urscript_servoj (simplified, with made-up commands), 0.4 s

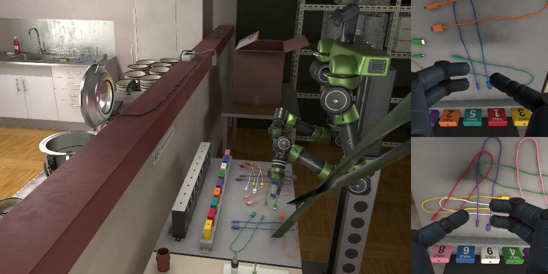R joints -8 -26 141 -41 -107 -107, 289 -259 188, 0 2 -100, -17 98 2, 25, tips 0 -22 130, 12 20 130, -12 20 130. L joints -11 -26 140 -40 -108 -104, 288 244 185, 2 -4 -100, 18 98 -4, 24, tips 0 21 129, 12 -20 130, -12 -20 130. Torso joints 716. Base. Camera 360 1747 1097, 15 -91 -39, -99 -17 1
right: servoj([-0.1330, -0.4525, 2.4546, -0.7116, -1.8707, -1.8747])
right: rq_move(205)
right: set_thumb([0.000, -0.022, 0.130])
right: set_index([0.012, 0.020, 0.130])
right: set_middle([-0.012, 0.020, 0.130])
left: servoj([-0.1911, -0.4614, 2.4517, -0.7014, -1.8865, -1.8129])
left: rq_move(206)
left: set_thumb([0.000, 0.021, 0.129])
left: set_index([0.012, -0.020, 0.130])
left: set_middle([-0.012, -0.020, 0.130])
set_torso([0.716])
set_base([0.000, 0.000, 0.0000])

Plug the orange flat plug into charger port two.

right: servoj([-0.1341, -0.4534, 2.4527, -0.7116, -1.8697, -1.8727])
right: rq_move(204)
right: set_index([0.012, 0.021, 0.131])
right: set_middle([-0.012, 0.021, 0.131])
left: servoj([-0.3370, -0.5679, 2.3906, -0.6341, -1.6341, -1.8793])
left: set_thumb([0.000, 0.022, 0.129])
